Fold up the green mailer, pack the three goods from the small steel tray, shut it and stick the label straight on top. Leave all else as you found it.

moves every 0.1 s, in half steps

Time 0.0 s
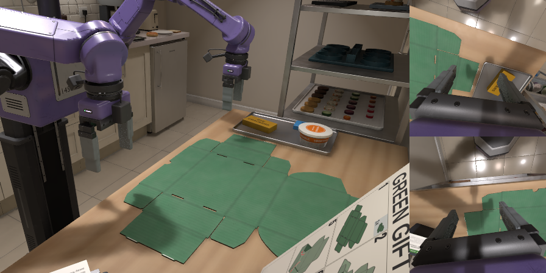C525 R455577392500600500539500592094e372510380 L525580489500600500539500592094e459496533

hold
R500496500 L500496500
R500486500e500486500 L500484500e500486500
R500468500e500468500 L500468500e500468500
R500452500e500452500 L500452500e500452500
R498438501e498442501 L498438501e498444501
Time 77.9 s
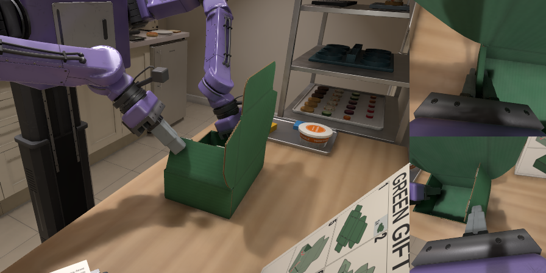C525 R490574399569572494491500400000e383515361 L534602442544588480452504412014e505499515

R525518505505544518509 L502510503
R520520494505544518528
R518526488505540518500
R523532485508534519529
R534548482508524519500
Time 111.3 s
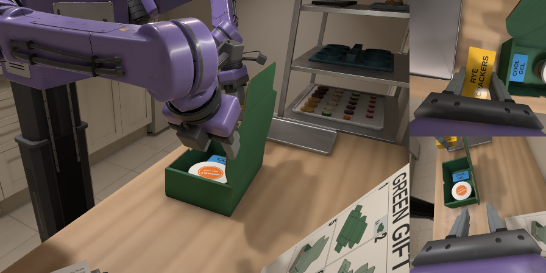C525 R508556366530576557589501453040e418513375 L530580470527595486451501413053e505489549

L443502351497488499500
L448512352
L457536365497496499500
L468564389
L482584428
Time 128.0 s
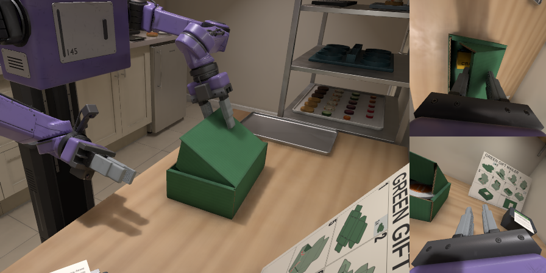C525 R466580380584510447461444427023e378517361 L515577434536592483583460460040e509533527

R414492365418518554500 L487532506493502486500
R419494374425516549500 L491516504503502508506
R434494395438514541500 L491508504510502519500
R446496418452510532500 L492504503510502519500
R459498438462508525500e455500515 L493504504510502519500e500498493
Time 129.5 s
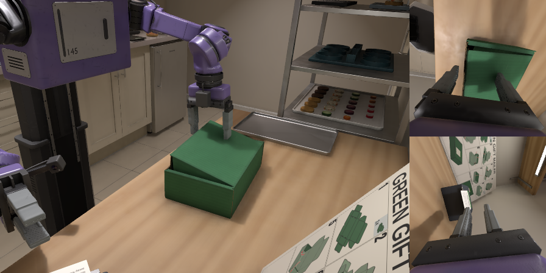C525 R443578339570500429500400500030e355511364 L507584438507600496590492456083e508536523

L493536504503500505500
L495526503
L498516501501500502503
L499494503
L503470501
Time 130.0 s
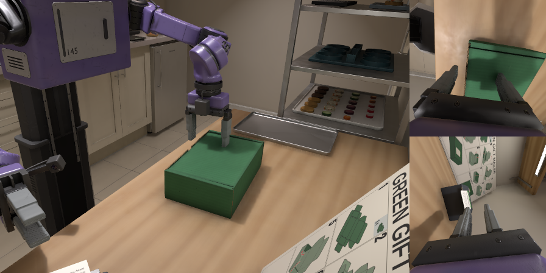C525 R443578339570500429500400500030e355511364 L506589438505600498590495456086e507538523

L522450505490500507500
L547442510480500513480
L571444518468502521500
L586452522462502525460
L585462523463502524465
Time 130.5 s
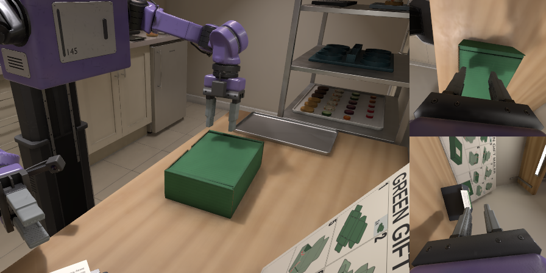C525 R443578339570500429500400500030e355511364 L515578440495599484590497456046e509537532

L574470518468500521500
L551480512478500514500
hold
hold
hold
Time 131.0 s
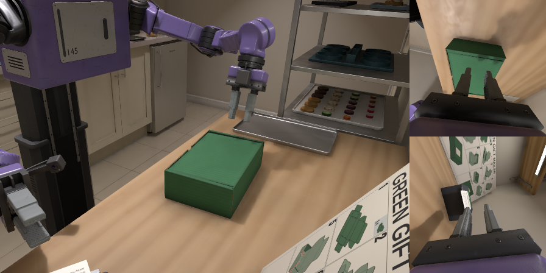C525 R443578339570500429500400500030e355511364 L525574443485594469590500456031e509539538

hold
hold
hold
R501500502
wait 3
R507514496
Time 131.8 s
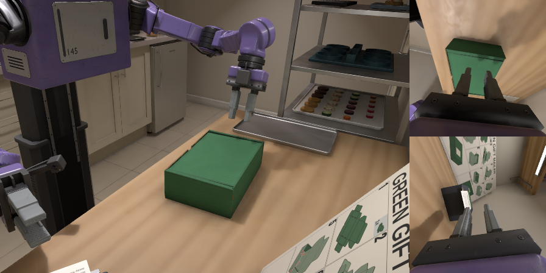C525 R443578339570500429500400500030e355511364 L525574443485594469590500456031e509539538

R513530487
R522550471
R532558462
R543548460
R545530463
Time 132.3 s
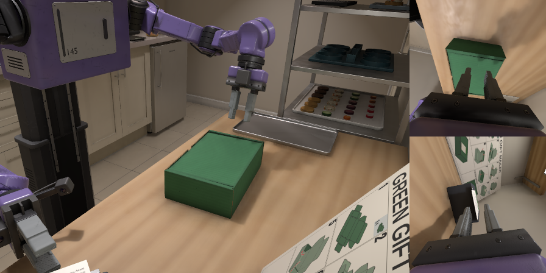C525 R449587332570500429500400501030e365516362 L525574443485594469590500456031e509539538

R537512469
R526502474
hold
R506500491
hold
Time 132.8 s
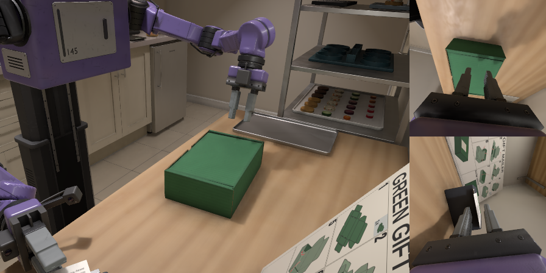C525 R453588328570500429500400500030e372516361 L525574443485594469590500456031e509539538

R502500499500500500470
hold
hold
hold
hold
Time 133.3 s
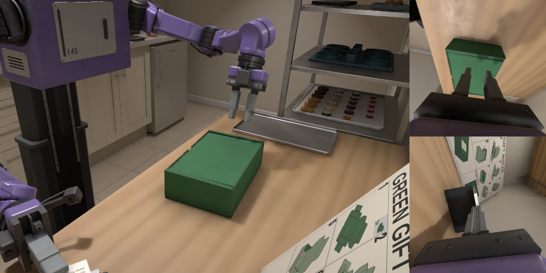C525 R453588328570500429500400500000e372516361 L525574443485594469590500456031e509539538

hold
R492492510
R483480518
R473462528
R473440532500498500500
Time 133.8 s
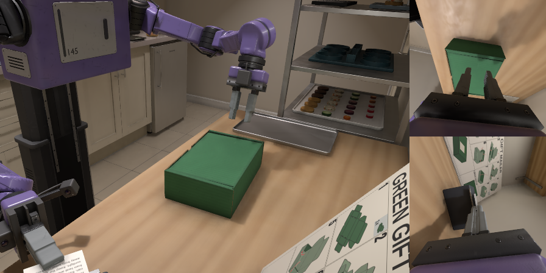C525 R450584331570500429500400500000e367515361 L526574443485594469590500456031e509539538

R497428550500486500500 L498498501
R531428576499470498500e405504527
R564446604499452498500e451506516
R585470621499442498500
R594488632500436500500
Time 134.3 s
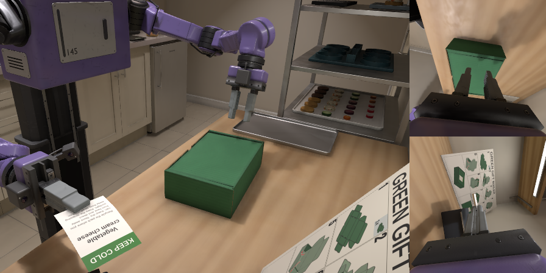C525 R459572348586500448500400500000e352515365 L525574443485594469590500456031e509539538

R594498637500438500500
R591502639500444500500
R588504641500454500500
R583506641500468500500
R579506642501480502500
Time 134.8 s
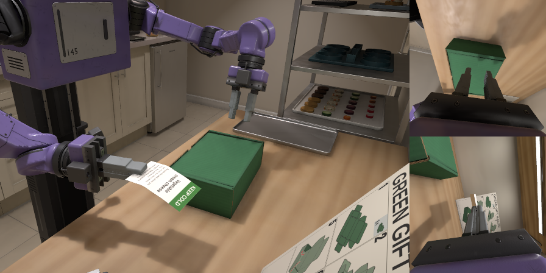C525 R477573376598499479499400501000e372510361 L525574443485594469590500456031e509539538

R575508640
R571506637
R568506637
R568506637500498500500
R567506635
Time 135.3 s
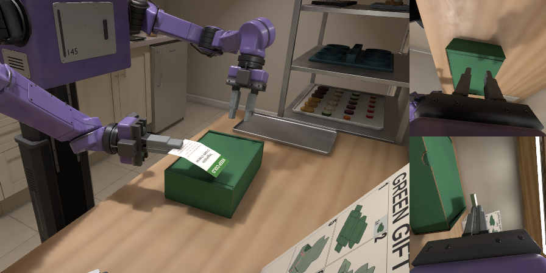C525 R492574403598500482500400501000e399514365 L525574443485594469590500456031e509539538

R567506631
R559504615
R547504594
R528502561
hold
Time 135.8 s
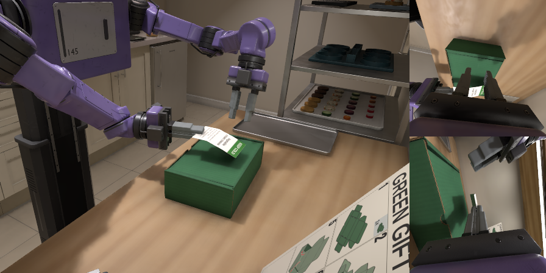C525 R502575423598500482500400501000e419520375 L526574443485594469590500456031e509539538

hold
hold
hold
hold
R498514501503500505500e494506494 L490506473
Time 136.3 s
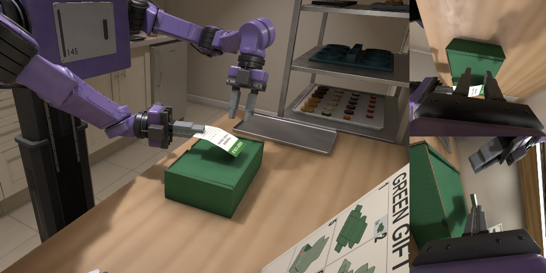C525 R502575424598500482500400501000e420521376 L525574443485594469590500456031e509539538

R497528502507500514500 L479512442500498500500
R496546501516500535500 L461520401500496500500
R496554501524500551500 L453528378
R496548501527498559500 L456542385500496500500
R495536503525498553500 L466554412
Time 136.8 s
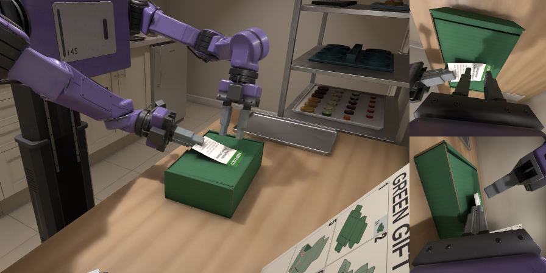C525 R502584424594529484527405488000e418518374 L518580423485594469591501458031e506540522

R496520505517498537500 L480558451
L490554478
L498536494
L499518498
hold
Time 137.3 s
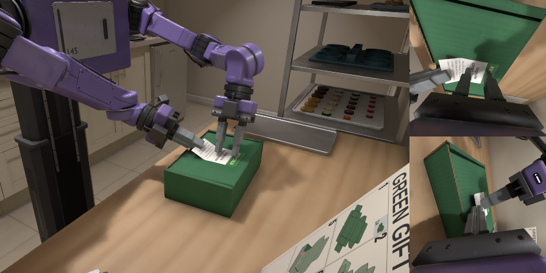C525 R501585424590541486538409483000e416515373 L516587419486594469591499459031e504543517

L500512500
hold
hold
R500496500
R498494501500500500513
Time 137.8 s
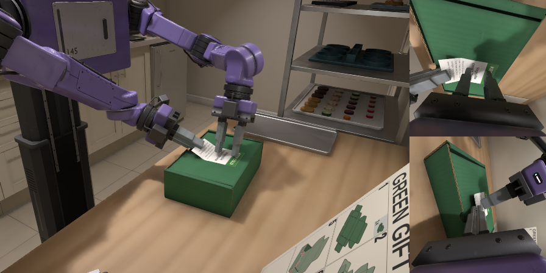C525 R501585424590541486538409483002e416515373 L516587419487594468591499459031e504544517

R494492502
R481498508500500500500
R449492521497500492500
R424484533492500481507e502510499 L500510500
R414480537486500471500e517520511 L498494501
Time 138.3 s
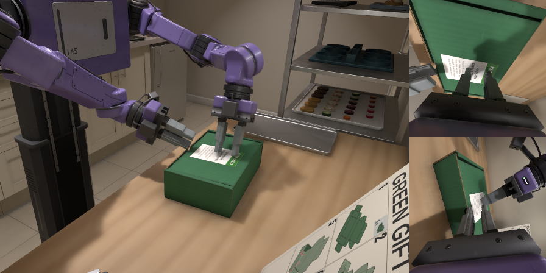C525 R493583428592535485533407486020e416515373 L516587419487594468591499459031e504544517

R425480532484500465500e525530517 L492478503
R452486522489500472500e525524517 L470468513
L450468523
R490496507 L445492526
L455518522
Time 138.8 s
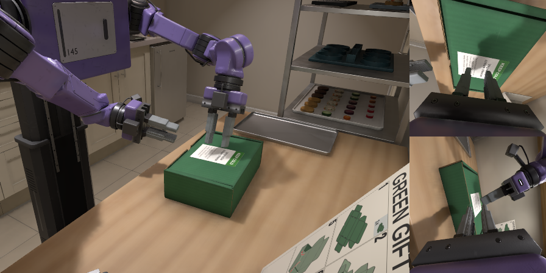C525 R485580432596520483519402492020e419518375 L509583422486594469591500459031e505543521

L473534513
L487534506
L496524501
L498512501
hold
